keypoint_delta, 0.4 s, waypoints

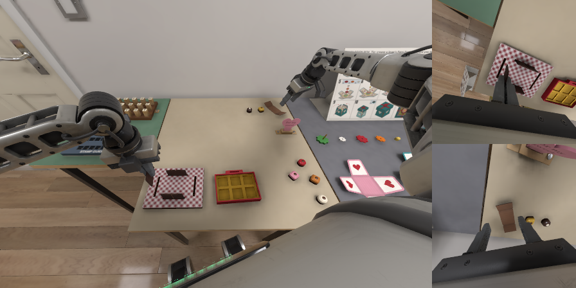R 337 387 585, -15 95 27, -87 0 -49, 60. L -191 368 204, 4 100 1, 98 -4 18, 2. Base. Head -20 50. Camera 1267, 0 77 64, 100 0 0

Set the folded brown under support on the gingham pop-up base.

R499527501496500498504500503 L501541499486502492495500500 B500500500 E501500
